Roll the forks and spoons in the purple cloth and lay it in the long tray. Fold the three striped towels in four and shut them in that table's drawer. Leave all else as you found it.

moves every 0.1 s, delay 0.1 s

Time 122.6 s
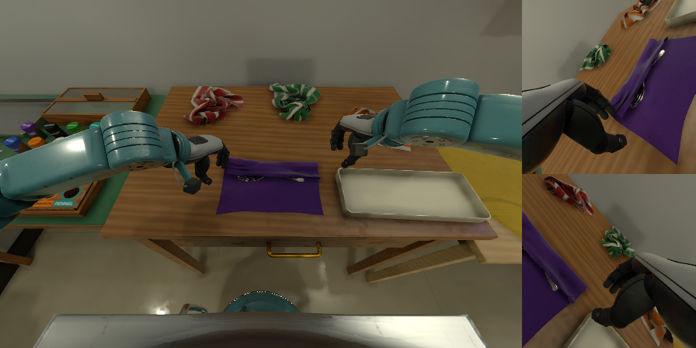C555 R550585322499600501484499599040t515520624i521574625m504574625e623539270 L473595315500600502450502413040t515481624i521426625m504426625e391562275 E500555

R502495498500495499500 L500502492499516500500
R502496498500495500500 L500502492499516500500
R502496498500494500500 L500502492499516500500
R502496498500494500500 L501502492500516500500
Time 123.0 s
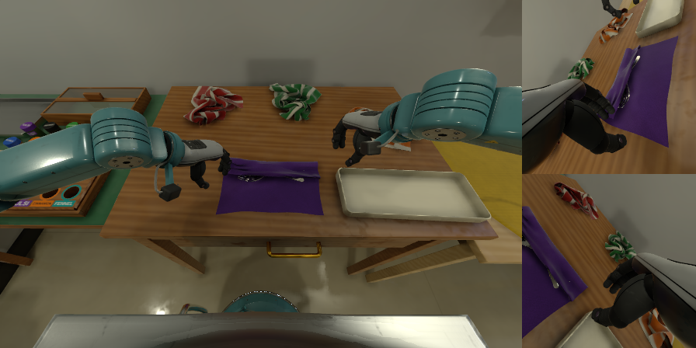C555 R551583321500600500477500597040t515520624i521574625m504574625e624537268 L473595312500600501431500428040t515481624i521426625m504426625e387559273 E500555

R502496497500494500500 L502502492500517500500
R502497497500494500500 L502503492500517500500
R502497498500494500500 L502503493500516499500
R502497498500494500500 L502503493500516499500
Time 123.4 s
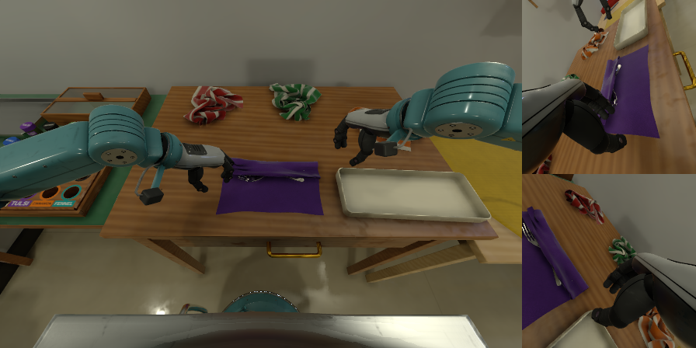C555 R551582320500600500468499595040t515520624i521574625m504574625e626537265 L474596308500600501415500447040t515481624i521426625m504426625e385558271 E500555

R502497498500494500500 L502504493500517500500
R501498497500494500500 L503504493500517500500
R501498497499494500500 L504504493500516500500
R502498497500494500500 L504503493500516500500
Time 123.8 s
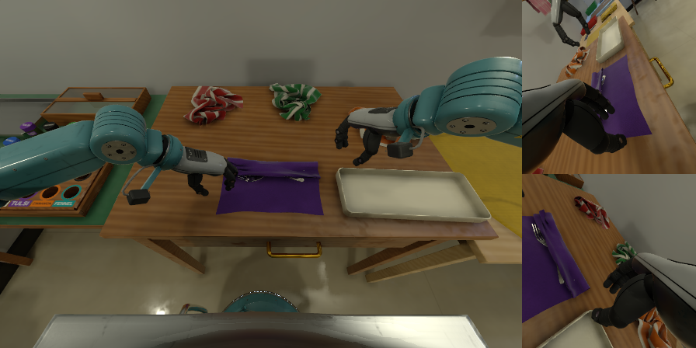C555 R552581319500600501460499592040t515520624i521574625m504574625e627536263 L475598305501600501405501469040t515481624i521426625m504426625e385558271 E500555

R502499498500495500500 L504504493500517500500
R501500498500495500500 L503504494500516500500
R501500498500495500500 L502503495500512500500
L502502496500508500500
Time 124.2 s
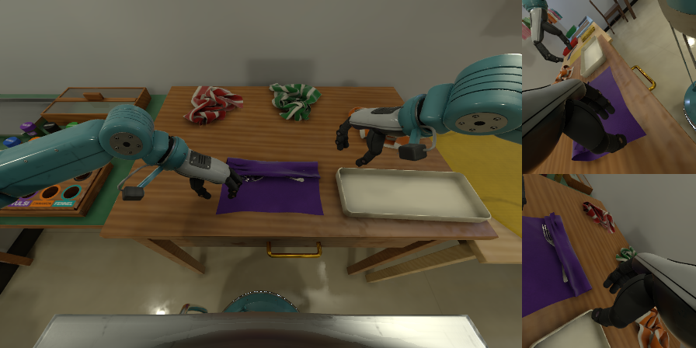C555 R553580318500600500453500588040t515520624i521574625m504574625e628536261 L476599302501600501400501492040t515481624i521426625m504426625e387559273 E500555

L501501498499504500500
L500501500
R500500500499499500500 L500500500500500500500
hold
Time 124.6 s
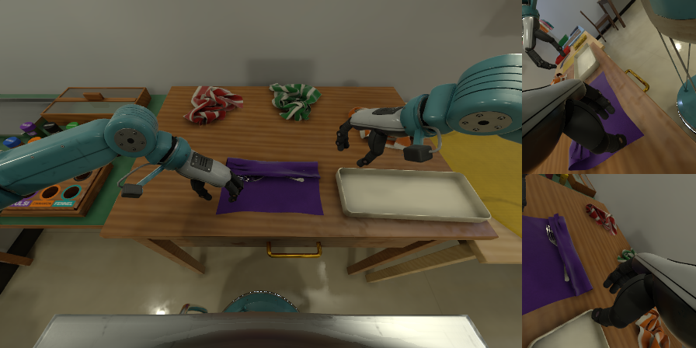C555 R553580318500600501450500587040t515520624i521574625m504574625e629536260 L477600301501600500400501500040t515481624i521426625m504426625e388559274 E500555

R500500500500500500500 L500500500
hold
hold
hold
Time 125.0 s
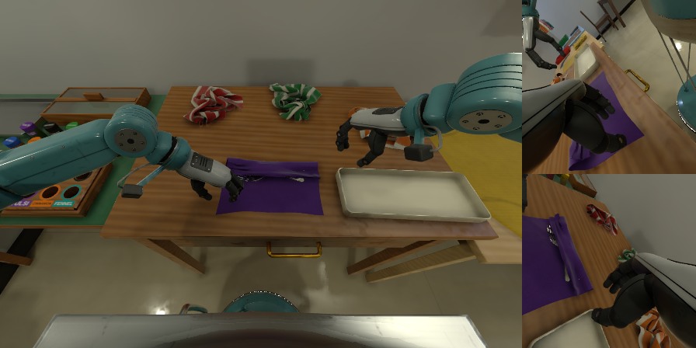C555 R553580318500600500450500586040t515520624i521574625m504574625e629536260 L477600301501600500400501500040t515481624i521426625m504426625e388559274 E500555

R499500499499500501500
R495500496498500504500
R490501493496501507500
R485502489493502510500
R480501485490503514500e499500500
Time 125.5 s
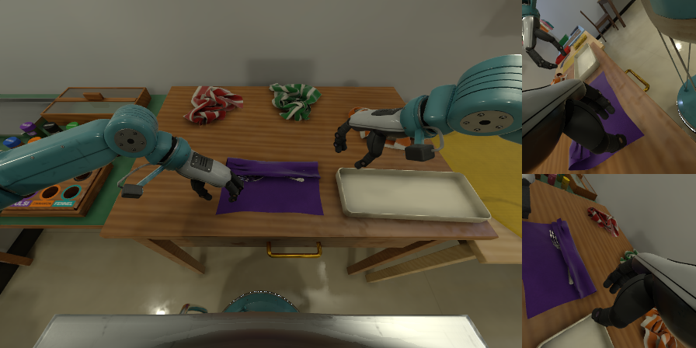C555 R551580316495600497450500587040t515520624i521574625m504574625e629536260 L477600301501600500400501500040t515481624i521426625m504426625e388559274 E500555

R476499482487504518500
R473496479484505521500
R470492476480506524500
R468487475477508527500
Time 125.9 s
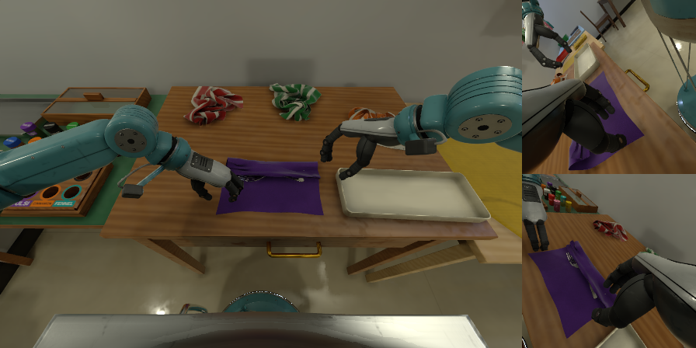C555 R540580308470593480455504589040t515520624i521574625m504574625e629537260 L477600301501600500400501500040t515481624i521426625m504426625e388559274 E500555

R468481476474510529500
R469474479470512531500
R471468484466515532500
R476464490462517533500
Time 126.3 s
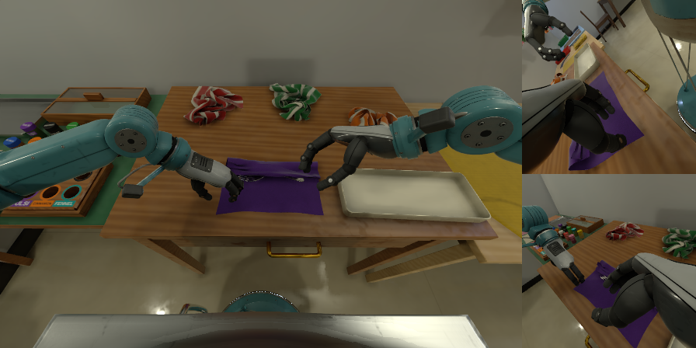C555 R525571297433560457462521590040t515520624i521574625m504574625e629540258 L477600301501600500400501500040t515481624i521426625m504426625e388559274 E500555

R482461498459518534500
R489461508456519535500
R497464518452521535500
R506471527449523534500
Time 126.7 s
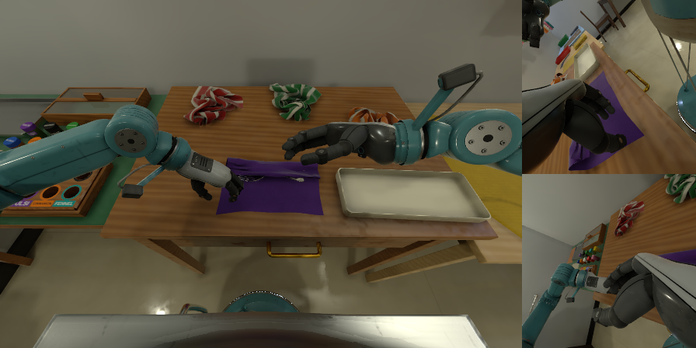C555 R516552296407494463466555576040t515520624i521574625m504574625e630544256 L477600301501600500400501500040t515481624i521426625m504426625e388559274 E500555

R514481535446524534500
R521492542445525533500
R525497548449524532500
R526498552455524531500e496510506
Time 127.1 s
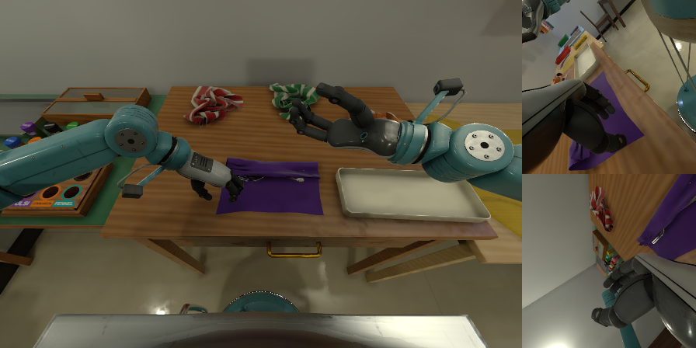C555 R522541313422442523451580535040t515520624i521574625m504574625e631547253 L477600301501600500400501500040t515481624i521426625m504426625e388559274 E500555

R526504551457523530500e493512510
R525514545456522528500e493511511
R524523536456521527500e493509511
R521533527455520525500e493509511
